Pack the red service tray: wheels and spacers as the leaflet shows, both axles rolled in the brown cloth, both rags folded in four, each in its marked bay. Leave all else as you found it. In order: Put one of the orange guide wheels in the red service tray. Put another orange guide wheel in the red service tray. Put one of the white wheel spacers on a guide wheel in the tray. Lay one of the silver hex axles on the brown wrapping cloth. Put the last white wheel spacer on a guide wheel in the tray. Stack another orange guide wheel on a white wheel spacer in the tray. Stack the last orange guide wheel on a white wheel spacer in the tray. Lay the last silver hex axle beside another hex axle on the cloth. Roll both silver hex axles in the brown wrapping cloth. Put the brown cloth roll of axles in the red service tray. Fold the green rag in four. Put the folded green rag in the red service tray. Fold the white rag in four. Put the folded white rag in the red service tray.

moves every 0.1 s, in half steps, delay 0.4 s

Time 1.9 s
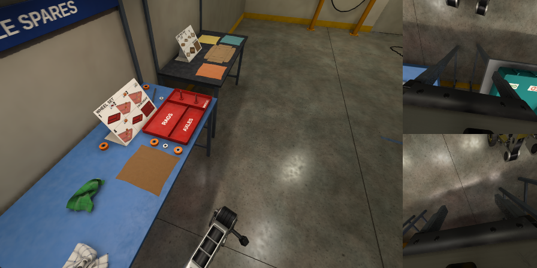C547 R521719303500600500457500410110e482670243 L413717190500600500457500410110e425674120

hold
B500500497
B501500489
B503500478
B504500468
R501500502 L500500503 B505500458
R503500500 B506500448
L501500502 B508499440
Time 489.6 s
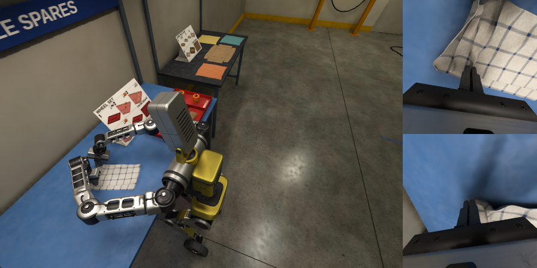C547 R338748409461591483591541511002e427694442 L346750379500600501599500512003e387694319

L492498496
hold
L499500498
hold
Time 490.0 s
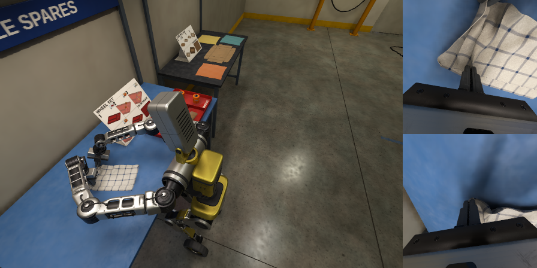C547 R338748409461591483591541511002e427694442 L343748378500600501599500512003e387694320

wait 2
L493500498500500500540
L486498498502500499540
L479492499502500499540
L474488500502500499528
L474484500
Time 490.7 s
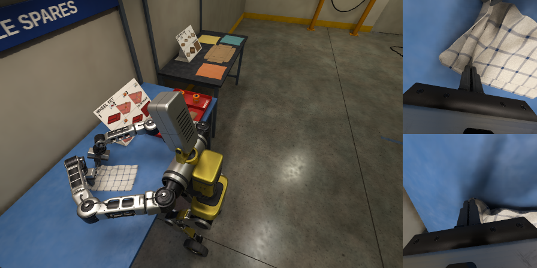C547 R338748409461591483591541511002e427694442 L342748378500600500599500512003e387694321

L477482500
L477480500500500497500
L477480500
L481484502
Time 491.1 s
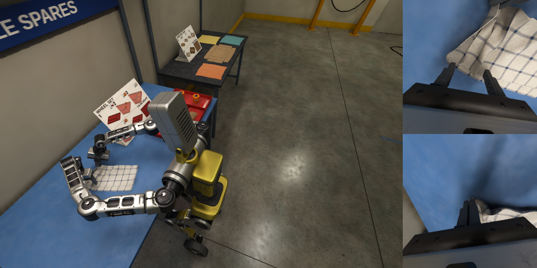C547 R338748409461591483591541511002e427694442 L338747377501600501599499512070e386693323

L488488501500500500500
L494494499
hold
hold
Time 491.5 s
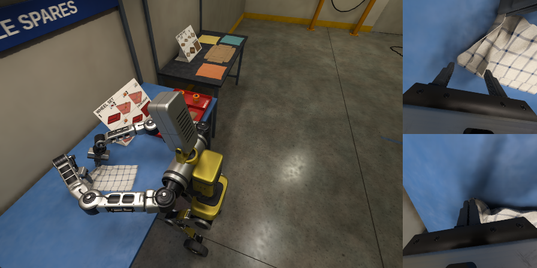C547 R338748409461591483591541511002e427694442 L333743377502600502599497512070e386692329

L500504503499502506471
L504508505497506512500
L508512507497508520500
L507512510498510524500
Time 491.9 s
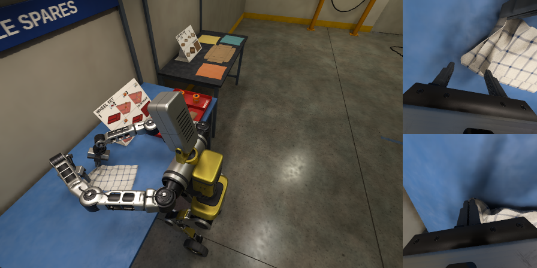C547 R338748409461591483591541511002e427694442 L331741377503600502599497512070e386691331

L507514510498510524500
L509516508499508521500
L506520505500504513500
L501522502
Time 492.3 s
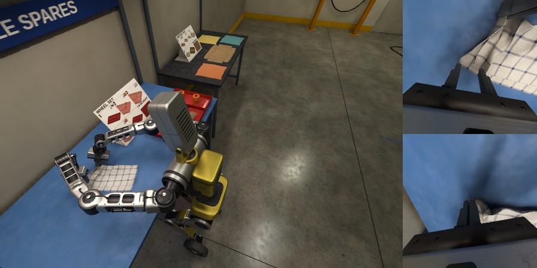C547 R338748409461591483591541511002e427694442 L332742378494600501599506508041e386691327

L500520500
L500514500
hold
L500502500
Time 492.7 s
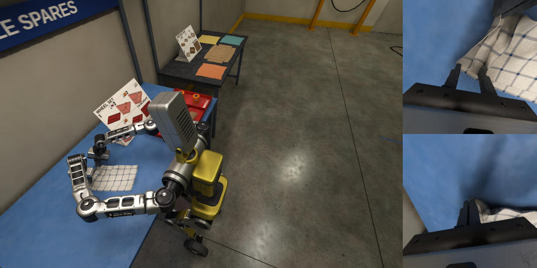C547 R338748409461591483591541511002e427694442 L333745380479598500598521502041e387692321

hold
hold
L496500498
L492500499
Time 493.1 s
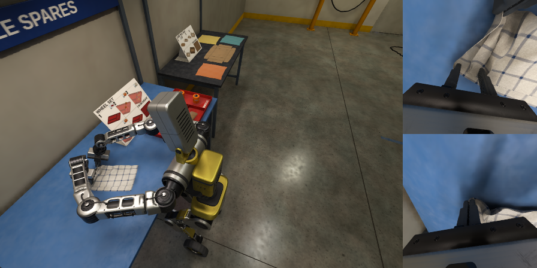C547 R338748409461591483591541511002e427694442 L333749380479598500598521502041e387693321

L487500500
L486500498498502501500
L483500498
L483500498
L483500498
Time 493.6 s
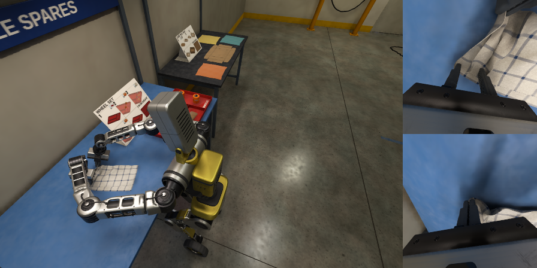C547 R338748409461591483591541511002e427694442 L332749380479598500598521502041e387693321

L483500498501500502500
L486500498
L492500499
L496500501
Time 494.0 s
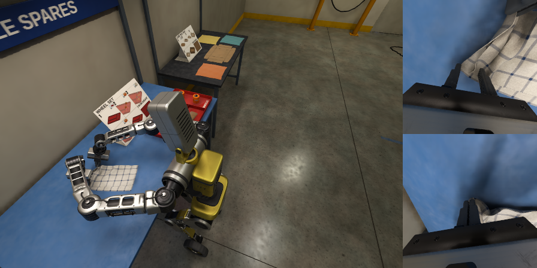C547 R338748409461591483591541511002e427694442 L329749379478598500598522501041e386694323

L497500500
hold
hold
hold
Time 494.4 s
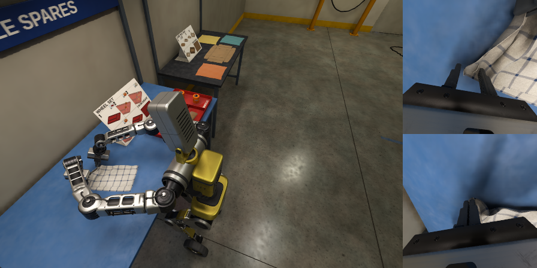C547 R338748409461591483591541511002e427694442 L326749379478598500598522501041e386694325

L497500500
L492500499
L487500500
L486500501
L484500499
L484500499
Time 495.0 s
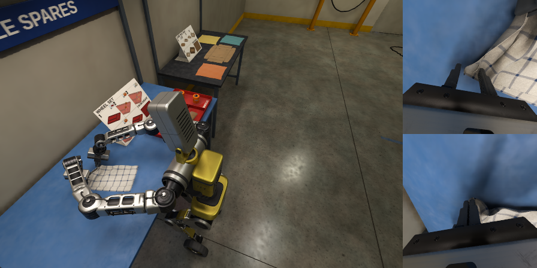C547 R338748409461591483591541511002e427694442 L326749379478598500597522501041e386694325

L489500499
L492502499
hold
L498500501
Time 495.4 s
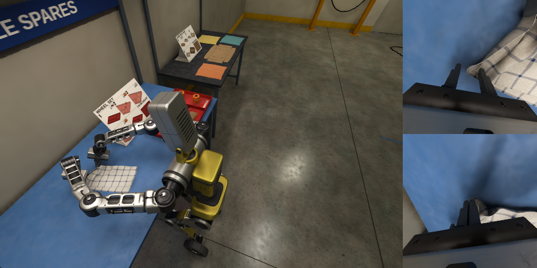C547 R338748409461591483591541511002e427694442 L323749379478598500598522501041e386694328

hold
hold
hold
R500488500500500500538 L502486499
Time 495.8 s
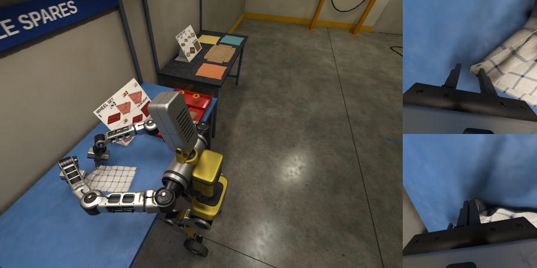C547 R338748409461591483591541511002e427694442 L321749379478598501598522501041e386695329

R500474500 L504470499
R503460500 L512458499500498497500
R508456501499500498500 L523454497
R520458503498502497500 L538458496499500496500
R532462503498502494500 L549468498500500493500
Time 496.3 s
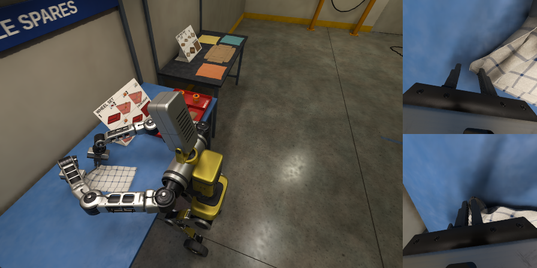C547 R337746409461591483591541511023e427694442 L321747379478597500597522501041e386694329

R541466504498504491500 L556472500501500492500
R545468503498504491500 L559474498501500492500e507478470
R547474502500504493500 L560476496500500493500e506482472
R548482501497504492500 L560480499500500493500e506490475
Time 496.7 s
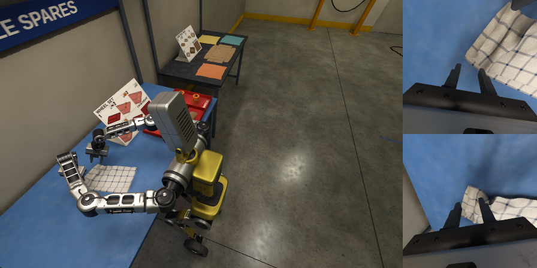C547 R341737409462591483591540510040e428689445 L327738378480598500598520502041e387690325

R551492501497504490500 L560486499500502493500
R553500500497504490500 L560492496500502493500
R553506497497504490500 L562500498501504494500
R554510499497506487500 L563508500501504494500
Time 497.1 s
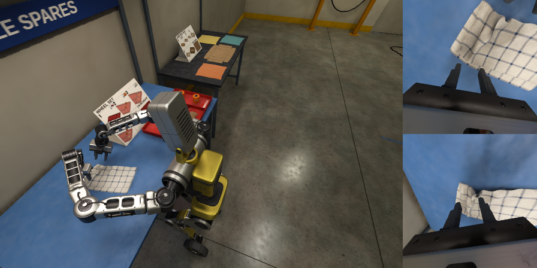C547 R351731410467593483594535506040e431682454 L340732378486599500599514502041e388686319

R556510497497506487500 L563510500501504494500
R556512497497506487500 L563510500499504496500
R556512497497506487500 L564510498499506496500
R556510497496506488500 L564510498501506494500
